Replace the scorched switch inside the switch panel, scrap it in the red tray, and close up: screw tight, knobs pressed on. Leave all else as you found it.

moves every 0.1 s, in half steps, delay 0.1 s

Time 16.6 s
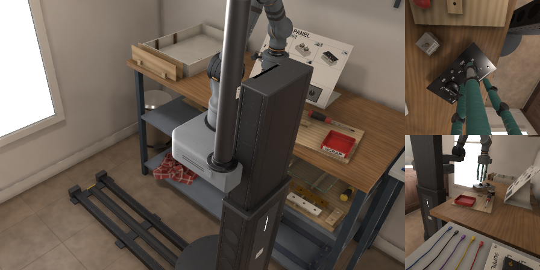C537 R579695579500600500516500401052e551577553

R500500500
hold
R502502501
R503514499
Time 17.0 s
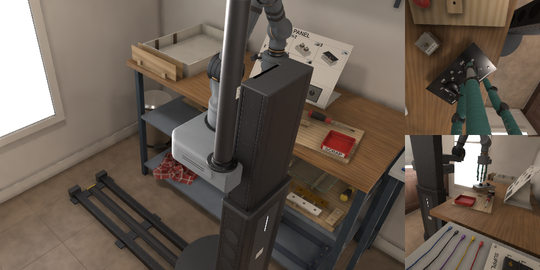C537 R580695579500600500516500401052e551577554

R503530499500498500500
R502536501
R500534500
R500520500
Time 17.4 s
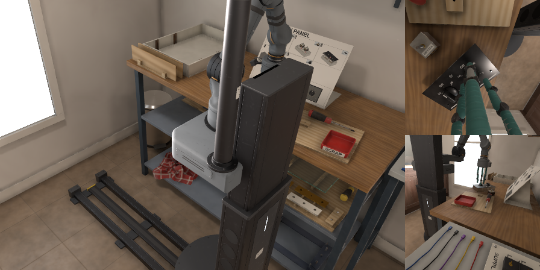C537 R580703579500600500517500401052e555580558

hold
hold
R500500500500500500460
R500500500500500500460
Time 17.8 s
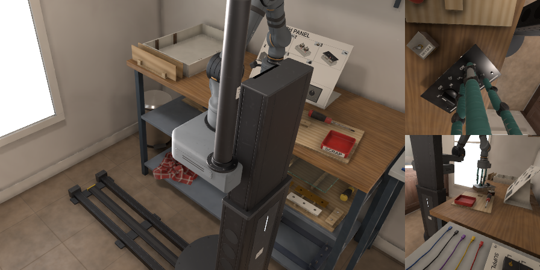C537 R580703579500600500517500401052e556581558

R500500500500500500460
R501500498500500500460
R500500500500500500460
R500500500
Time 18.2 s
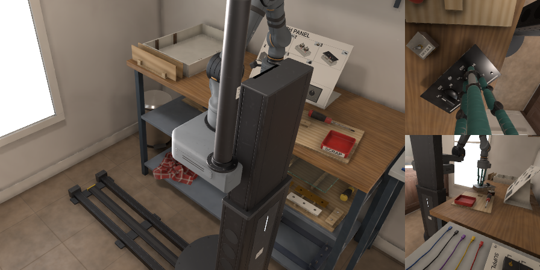C537 R580703579500600500517500401027e556581558

hold
hold
hold
hold
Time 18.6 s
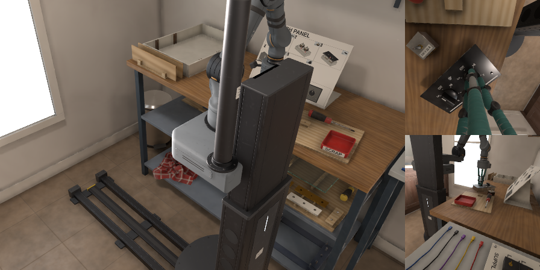C537 R580703579500600500517500401020e556581558

hold
hold
R500442500
R500392500
R497420497
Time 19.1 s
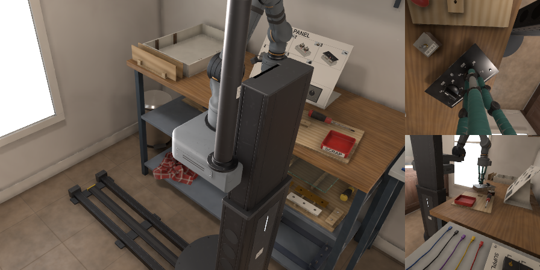C537 R580695580501600501517500401020e553578555

R498474499
hold
hold
R459504526500492500500
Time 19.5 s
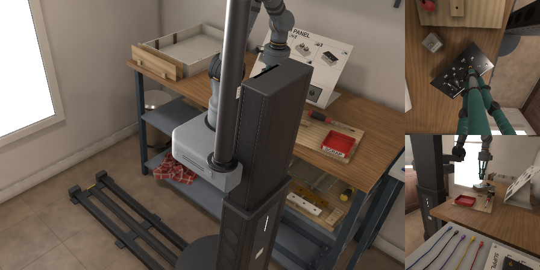C537 R580688580500600500517500401020e547575550

R415508555502484501500
R396510568501482498500
R396510568500482500500
R401510565501482503500
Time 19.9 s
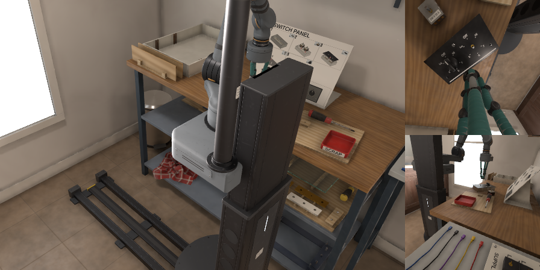C537 R562690591501600499528499404020e540576555

R404510562501482503500
R415520555502484501500
R431534546502488501500
R456552529
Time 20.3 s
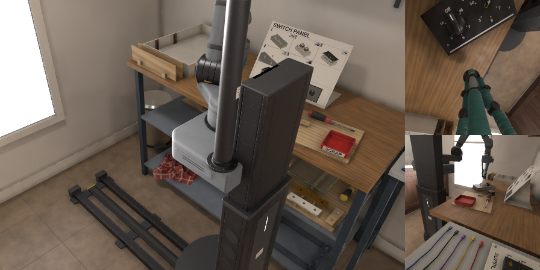C537 R543694603501600499540499408020e530579563

R477566517504498501500
R487572508
R490568505502500501500
R497552503
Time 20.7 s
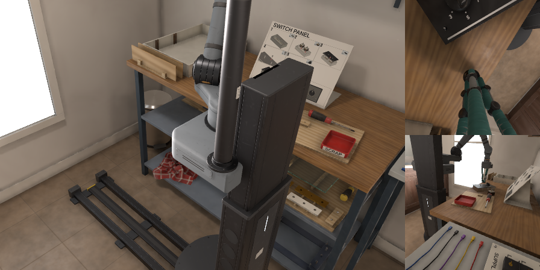C537 R537708607500600500541500409020e528586573

R501534503
R502516501
R501504498500500500514
hold
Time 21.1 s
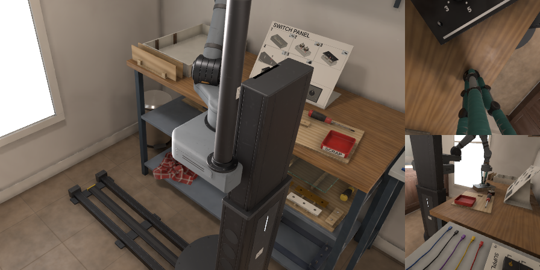C537 R537715608500600500541500409020e529590579

hold
hold
hold
hold
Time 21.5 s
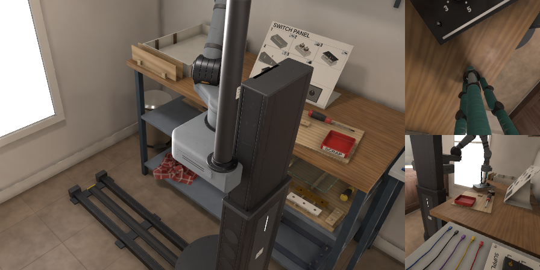C537 R537715607500600500541500409034e529591579

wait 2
R500464500500500500518
R499426502
R500412500
R504418499
